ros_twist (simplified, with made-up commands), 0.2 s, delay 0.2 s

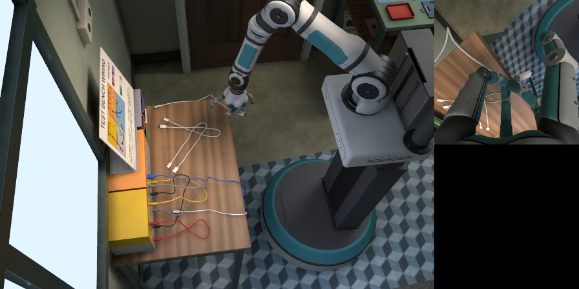R 455 -251 841, 7 -4 -100, -6 100 -5, 0, tips 0 -7 136, 88 -29 145, 6 3 132, -5 4 137, -89 -29 146. Base. Camera 628 781 2360, -5 -49 -87, -99 11 0

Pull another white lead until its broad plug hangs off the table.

twist: {linear: {x: -0.044, y: 0.000, z: -0.044}, angular: {x: -0.09, y: -0.31, z: 0.07}}
gripper: {position: 0.000}
thumb: {thumb_x: 0.000, thumb_y: -0.007, thumb_z: 0.005}
index: {index_x: 0.000, index_y: 0.000, index_z: 0.000}
middle: {middle_x: 0.005, middle_y: 0.007, middle_z: 0.005}
ring: {ring_x: -0.005, ring_y: 0.007, ring_z: 0.007}
little: {little_x: 0.000, little_y: 0.000, little_z: 0.000}
cmd_vel: {linear: {x: 0.000, y: 0.000}, angular: {z: 0.00}}
